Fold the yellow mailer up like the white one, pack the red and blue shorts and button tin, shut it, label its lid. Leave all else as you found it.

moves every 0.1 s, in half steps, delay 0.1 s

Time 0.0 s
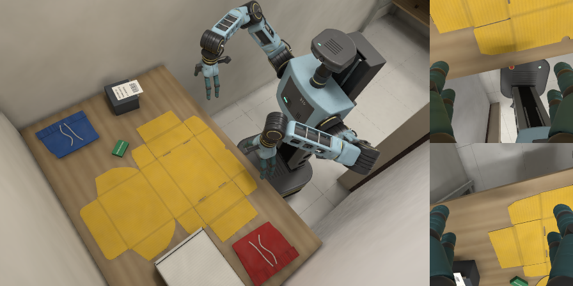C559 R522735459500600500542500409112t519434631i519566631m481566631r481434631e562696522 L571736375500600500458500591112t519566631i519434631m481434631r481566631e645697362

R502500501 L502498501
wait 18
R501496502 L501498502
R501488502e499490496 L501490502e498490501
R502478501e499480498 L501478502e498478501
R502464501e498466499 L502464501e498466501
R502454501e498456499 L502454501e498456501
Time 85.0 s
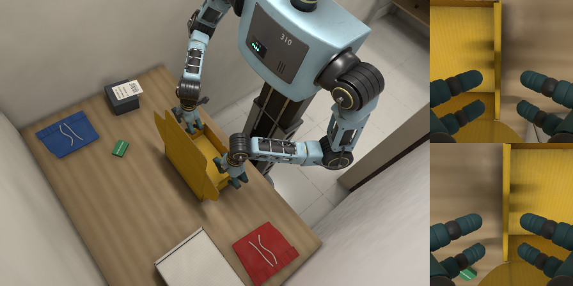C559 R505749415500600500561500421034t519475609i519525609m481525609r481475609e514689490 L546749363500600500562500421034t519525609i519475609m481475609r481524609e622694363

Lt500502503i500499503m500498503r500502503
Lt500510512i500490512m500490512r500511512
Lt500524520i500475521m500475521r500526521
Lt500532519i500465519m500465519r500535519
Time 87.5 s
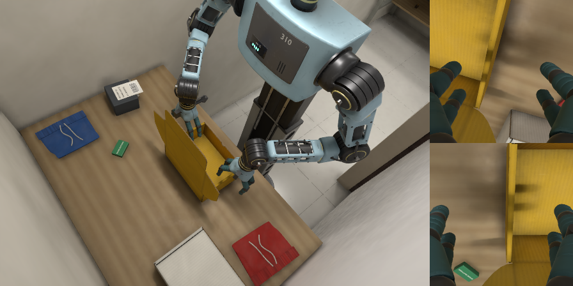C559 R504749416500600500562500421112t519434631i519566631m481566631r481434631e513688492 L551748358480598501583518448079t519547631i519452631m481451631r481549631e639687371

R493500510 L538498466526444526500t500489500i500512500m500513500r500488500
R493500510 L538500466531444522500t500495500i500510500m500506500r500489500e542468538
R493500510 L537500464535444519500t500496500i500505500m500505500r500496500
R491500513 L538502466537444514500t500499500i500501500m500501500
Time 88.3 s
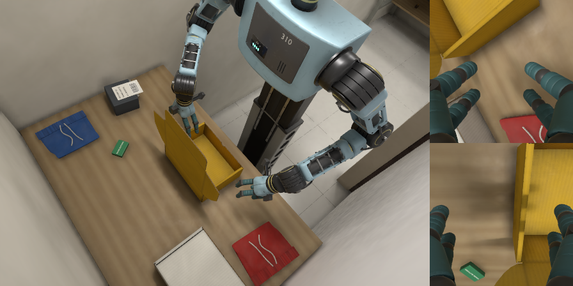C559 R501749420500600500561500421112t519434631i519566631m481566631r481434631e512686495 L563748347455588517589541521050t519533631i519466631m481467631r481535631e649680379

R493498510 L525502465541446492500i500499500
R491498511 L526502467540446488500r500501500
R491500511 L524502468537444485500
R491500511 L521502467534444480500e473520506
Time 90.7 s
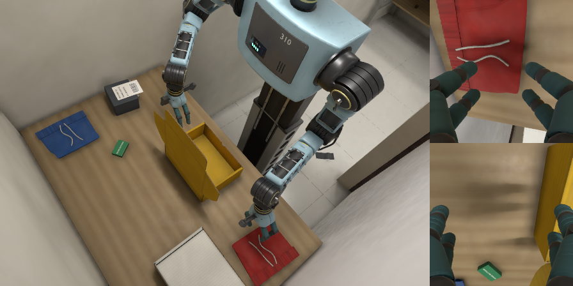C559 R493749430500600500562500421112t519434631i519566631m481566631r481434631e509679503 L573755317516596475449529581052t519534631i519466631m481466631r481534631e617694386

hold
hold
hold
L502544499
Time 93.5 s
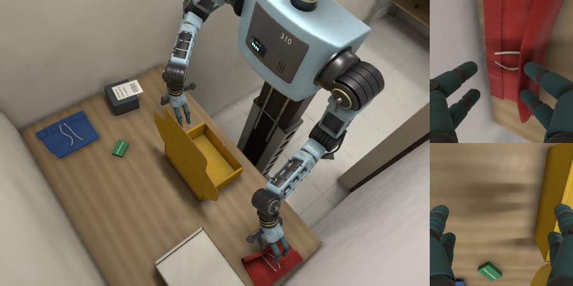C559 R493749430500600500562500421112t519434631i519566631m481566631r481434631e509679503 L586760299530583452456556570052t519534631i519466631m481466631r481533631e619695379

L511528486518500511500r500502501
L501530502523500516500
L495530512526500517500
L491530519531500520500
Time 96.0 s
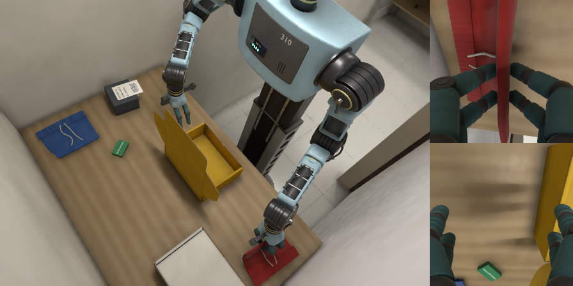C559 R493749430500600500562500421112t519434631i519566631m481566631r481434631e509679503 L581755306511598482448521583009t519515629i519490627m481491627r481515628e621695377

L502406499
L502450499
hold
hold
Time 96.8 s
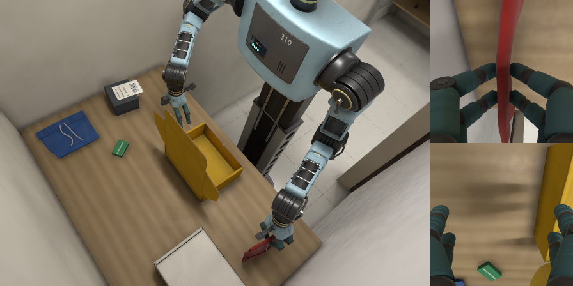C559 R493749430500600500562500421112t519434631i519566631m481566631r481434631e509679503 L581740306511598482448521583009t519515629i519490627m481491627r481515628e621694377

L520484503490540509500t500482491i500523486m500522487
L520484505491544511500
L518484505491544511500
L514482506493544510500
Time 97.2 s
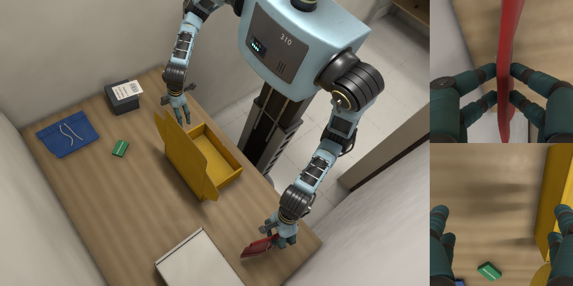C559 R493749430500600500562500421112t519434631i519566631m481566631r481434631e509679503 L584738306500597475469523592009t519515628i519490627m481491627r481515628e631691379

L512482507495544510500
L509482508496546509500
L507482508496546509500
L503480512498544509500
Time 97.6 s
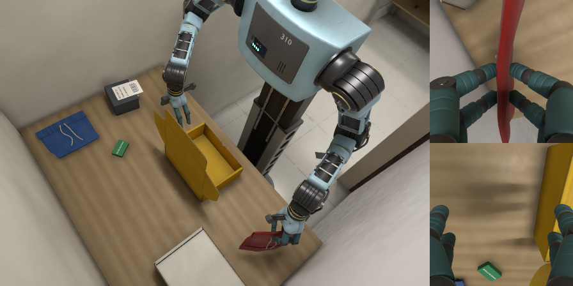C559 R493749430500600500562500421112t519434631i519566631m481566631r481434631e509679503 L585735307489596474490525596009t519515628i519490627m481491627r481515628e640686381

L500478513500544508500
L496478514502544508500
L492478517504546507500
L489478518506546507500
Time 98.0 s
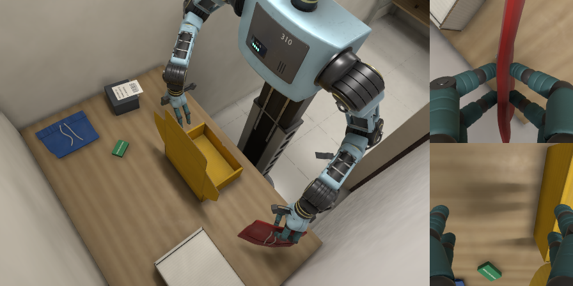C559 R493749430500600500562500421112t519434631i519566631m481566631r481434631e509679503 L584732309478595478514525596009t519515628i519490627m481491627r481515628e647682379

L483476522507544508500
L480476525509544508500
L475476528510544505500
L470474532512544505500
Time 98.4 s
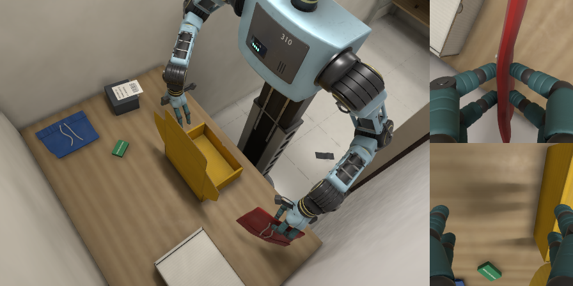C559 R493749430500600500562500421112t519434631i519566631m481566631r481434631e509679503 L581728313470595489538522590009t519515628i519490627m481491627r481515628e651679374

L463472536514544504500
L457472540516544504500
L450470548520542503500
L441468555521542502500
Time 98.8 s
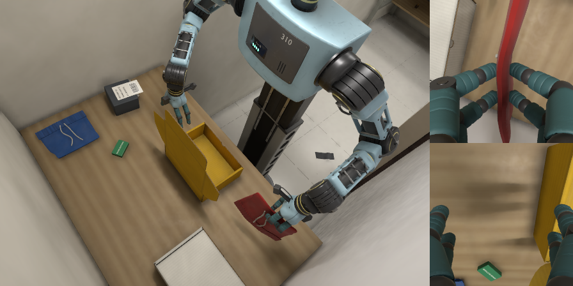C559 R493749430500600500562500421112t519434631i519566631m481566631r481434631e509679503 L575723320467594505560517578009t519515628i519490627m481491627r481515628e650679365

L430464566521540500500
L420464576521538500500
L413466586518532499500
L408468592516524497500
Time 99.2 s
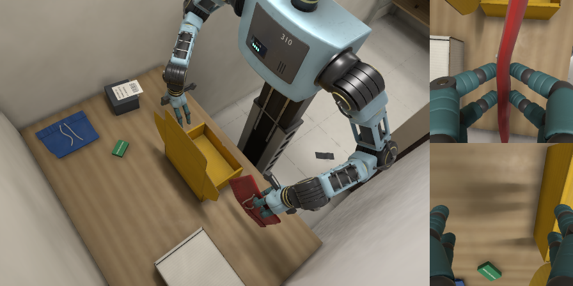C559 R493749430500600500562500421112t519434631i519566631m481566631r481434631e509679503 L563718331470593523576508564009t519515628i519490627m481491627r481515628e643682354

L407470596512518497500e424526447
L408474598e423520450
L408482600498504499500e418524468
L411488603491500498500e410532493
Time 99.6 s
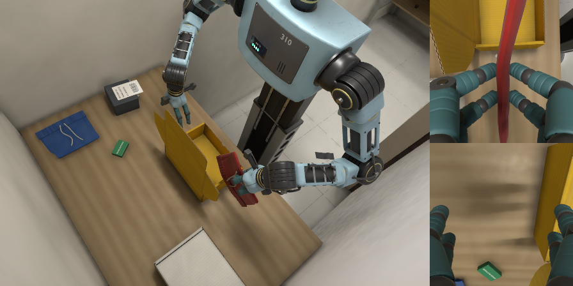C559 R493749430500600500562500421112t519434631i519566631m481566631r481434631e509679503 L547713348476592531583503556009t519515628i519490627m481491627r481515628e630686346

L413494607481494499500t500481491i500523487m500522488r500473485
L415498606471490502500
L421504600464488506500
L431508591459486508500
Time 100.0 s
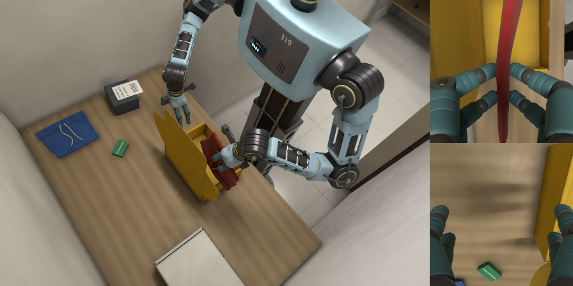C559 R493749430500600500562500421112t519434631i519566631m481566631r481434631e509679503 L532713365476595519581509557009t519515628i519490627m481490627r481515628e614692349

L442512580457486509500
L449514569457486509500
L457516560457488510500e441510549
L463516552459490510500e450508548
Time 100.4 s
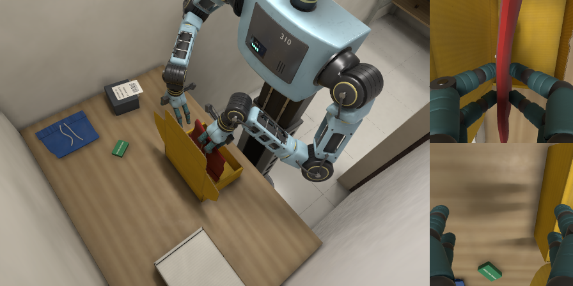C559 R493749430500600500562500421112t519434631i519566631m481566631r481434631e509679503 L522716377473596493576526559009t519515628i519490627m481490627r481515628e601694356

L477510536471494508500
L489504520
L499500504495500504500
L502498499
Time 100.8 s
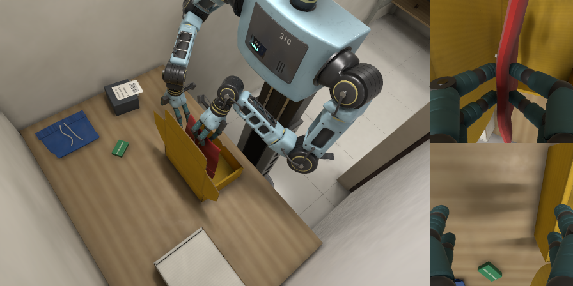C559 R492749431500600500562500421112t519434631i519566631m481566631r481434631e509679503 L518718383469592476573539556009t519515628i519490627m481490627r481515628e597695360

hold
hold
hold
hold
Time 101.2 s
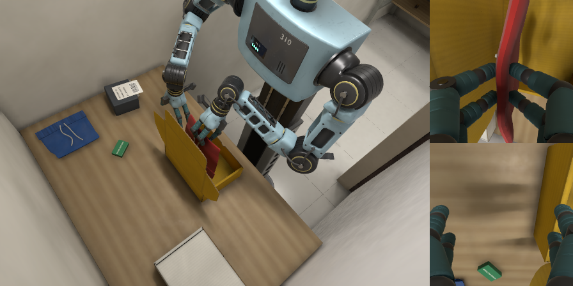C559 R493749430500600500562500421112t519434631i519566631m481566631r481434631e509679503 L518718382469592476573539556009t519515628i519490627m481490627r481515628e597695360

L504498501
L506498500
hold
hold
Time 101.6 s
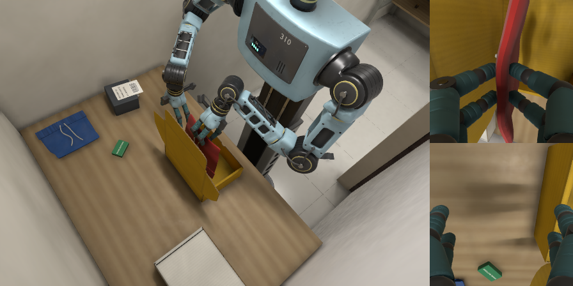C559 R493749430500600500562500421112t519434631i519566631m481566631r481434631e509679503 L518718383469592476573539556009t519515628i519490627m481490627r481515628e597695360

hold
L491534490501500498500
L478568481
L475586478
L480580481502500499500
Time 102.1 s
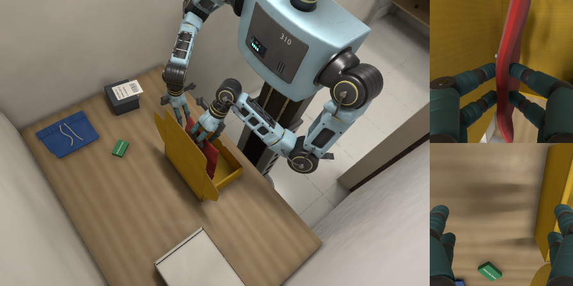C559 R493749430500600500562500421112t519434631i519566631m481566631r481434631e509679503 L516725381470593477574538556009t519515628i519490627m481490627r481515628e597695359

L485572486
L490568488
L499566496
L509566504
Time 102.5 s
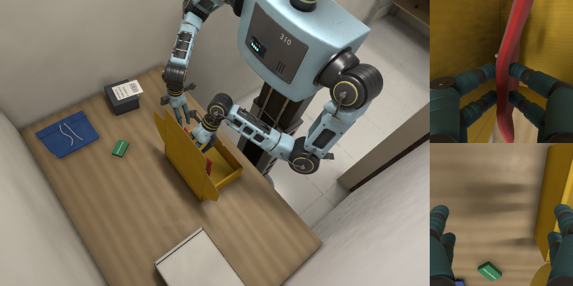C559 R493749430500600500562500421112t519434631i519566631m481566631r481434631e509679503 L512739378471593477574537557009t519515628i519490627m481490627r481515628e598695359

L528566519
L544568531
L559576543501500498500e534504511
L564588548505500494500
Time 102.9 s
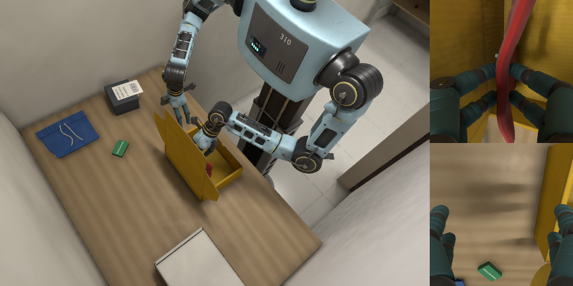C559 R493749430500600500562500421112t519434631i519566631m481566631r481434631e509679503 L517749382470593477574537556009t519515628i519490627m481490627r481515628e603696361

L559592543509500489500
L550590535513500486500
L536576525516500483500
L523560516516500483500
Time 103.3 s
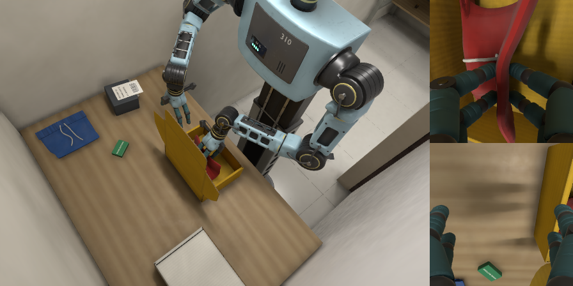C559 R493749430500600500562500421112t519434631i519566631m481566631r481434631e509679503 L526765389476595482576530558009t519515628i519490627m481490627r481515628e605696364

L512534507511500486500
hold
hold
hold
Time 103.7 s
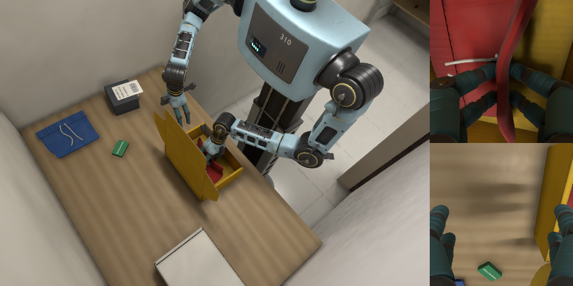C559 R492749430500600500562500421112t519434631i519566631m481566631r481434631e509679503 L528771390483598487577521560009t519515628i519490627m481490627r481515628e604696365

L502500499503500497500t500486493i500517491m500517491r500479489
L502500499506500492500t500495498i500506497m500506497r500492497
L500498500509500489500t500501500i500499500m500499500r500501500
L500496500509500489500t500503500i500497500m500497500r500503500
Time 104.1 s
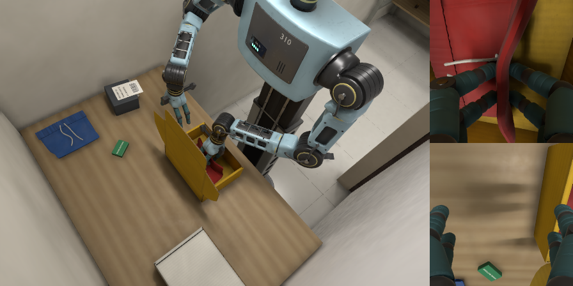C559 R493749430500600500562500421112t519434631i519566631m481566631r481434631e509679503 L528771390486598489578518560010t519515629i519489628m481489628r481515628e603696365

L499488498509500489500t500505500i500496500m500496500r500505500
L499476498509500489500t500511501i500486502m500486502r500511501
L499448496509500489500t500511502i500486503m500486503r500511502
L496426495509500489500t500508502m500488503
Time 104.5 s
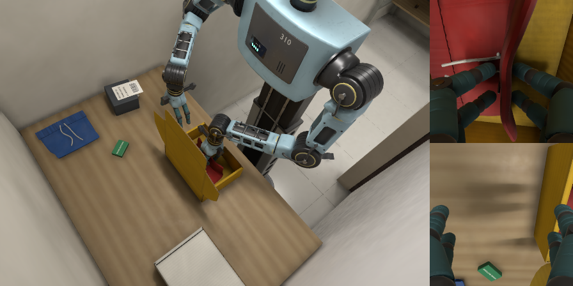C559 R493749430500600500562500421112t519434631i519566631m481566631r481434631e509679503 L528768390493600494579509561025t519523629i519482629m481482628r481523629e601696365

L485426486m500493502r500505502
L472444477i500497501e472494483
L459474468501500498500r500499500
L454498464
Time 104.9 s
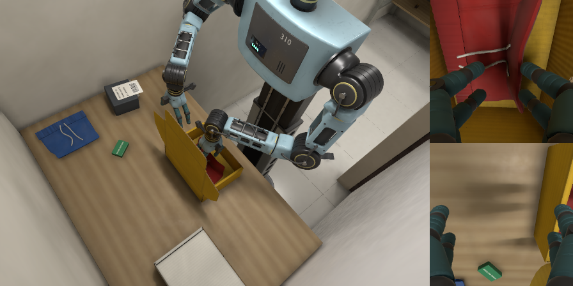C559 R493749430500600500562500421112t519434631i519566631m481566631r481434631e509679503 L525757388497600498579504561039t519529631i519473631m481473631r481530631e598695362

L466524470501500498500i500499500m500499500
L485540484503500497500r500499500
L507546502508500491500
L521542515513500486500
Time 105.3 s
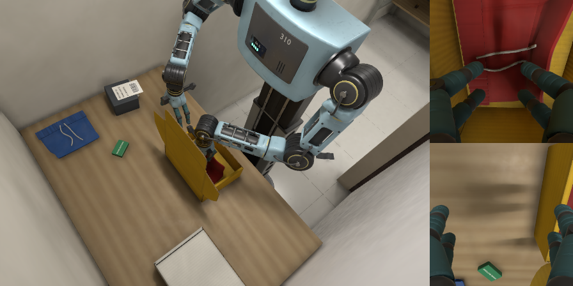C559 R492749430500600500562500421112t519434631i519566631m481566631r481434631e509679503 L520762384500600500579500561040t519529631i519472631m481472631r481528631e593695362

L532536524515500481500
L536530525515500481500
L534524523512500484500
L526512517507500490500
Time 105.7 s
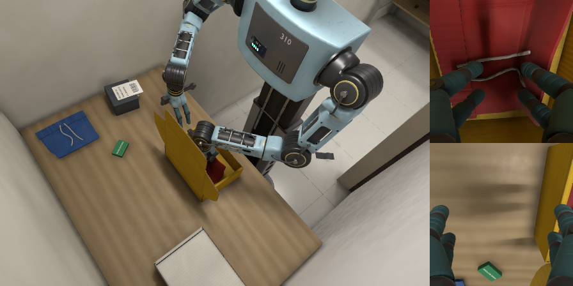C559 R493749430500600500562500421112t519434631i519566631m481566631r481434631e509679503 L524768387509599508579488561040t519529631i519472631m481472631r481528631e591695365

L510474507499500502500
L499432496489500514500
L491398490485500521500
L491390490485500521500
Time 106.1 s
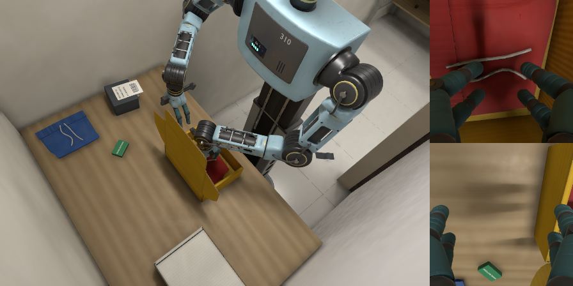C559 R493749430500600500562500421112t519434631i519566631m481566631r481434631e509679503 L525760388506600505579492561040t519529631i519472631m481472631r481528631e595695364

L494418493489500514500
hold
hold
hold
